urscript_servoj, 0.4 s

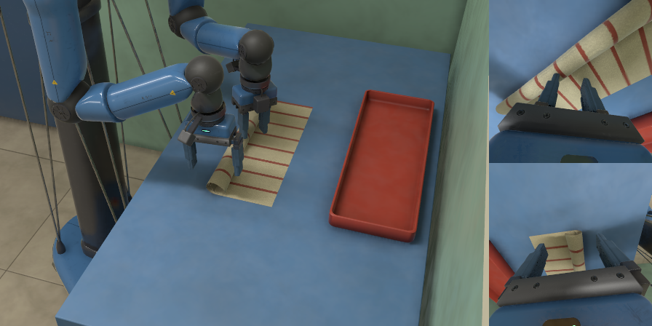R joints -13 -8 126 0 -113 -87, 371 -148 87, 7 2 -100, -98 -18 -7, 94. L joints -29 -4 113 1 -110 -8, 361 53 45, -1 -1 -100, 61 79 -1, 42. Torso joints 698. Base. Camera 898 -1038 957, -35 68 -64, 89 46 1
servoj([-0.2285, -0.1479, 2.1935, 0.0022, -1.9738, -1.5215]) # right
rq_move(0) # right
servoj([-0.5134, -0.0647, 1.9757, 0.0150, -1.9133, -0.1335]) # left
rq_move(140) # left
set_torso([0.698])
set_base([0.000, 0.000, 0.0000])

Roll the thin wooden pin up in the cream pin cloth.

servoj([-0.2299, -0.1496, 2.1976, 0.0019, -1.9754, -1.5203]) # right
servoj([-0.5016, -0.0378, 2.0015, 0.0055, -1.9628, -0.1482]) # left
rq_move(141) # left
set_base([0.000, 0.000, 0.0001])
